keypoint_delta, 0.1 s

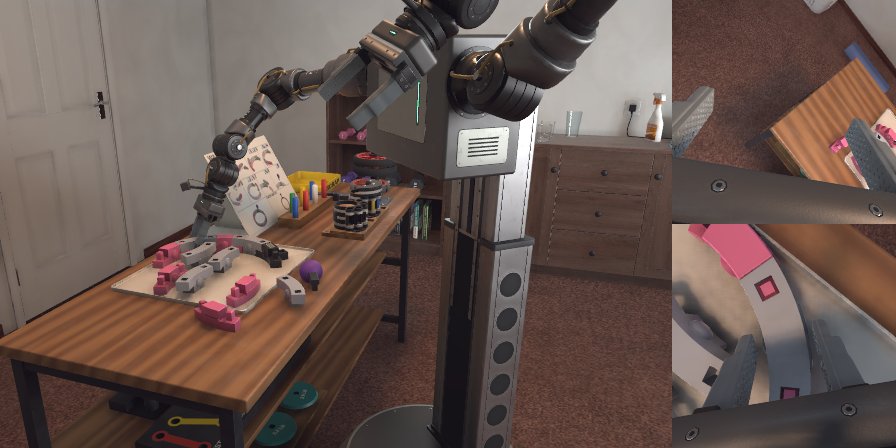R -411 544 1534, -38 90 -22, -51 0 86, 46. L 8 75 741, -74 66 -11, -33 -21 92, 110. Base. Camera 597, 0 31 95, 100 0 0

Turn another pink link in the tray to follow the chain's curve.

R500497500500499500500499500 L500500500 B500500500
